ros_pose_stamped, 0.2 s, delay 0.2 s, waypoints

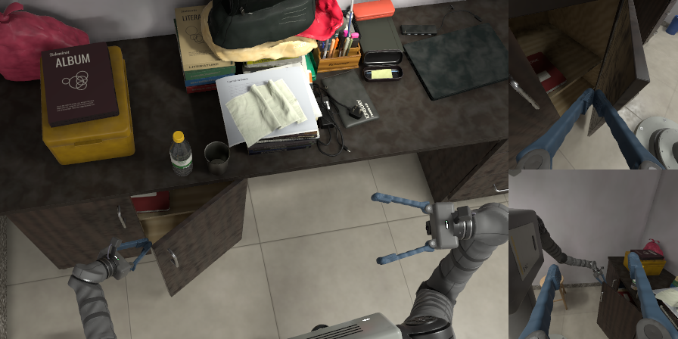R 300 -227 1227, 20 98 -7, 96 -18 23, 124. L 575 317 646, 45 -69 -57, -84 -55 0, 0. Camera -16 195 2355, 41 -15 -90, -23 -97 5
right_pose: {position: {x: 0.3003, y: -0.2271, z: 1.2271}, orientation: {x: -0.507, y: -0.527, z: -0.575, w: 0.367}}
right_gripper: {position: 0.1240}
left_pose: {position: {x: 0.5748, y: 0.3168, z: 0.6458}, orientation: {x: 0.779, y: -0.421, z: 0.408, w: 0.220}}
left_gripper: {position: 0.0000}

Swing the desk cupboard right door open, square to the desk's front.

right_pose: {position: {x: 0.3002, y: -0.2273, z: 1.2272}, orientation: {x: -0.507, y: -0.526, z: -0.576, w: 0.367}}
left_pose: {position: {x: 0.5287, y: 0.2483, z: 0.6529}, orientation: {x: 0.748, y: -0.477, z: 0.390, w: 0.247}}
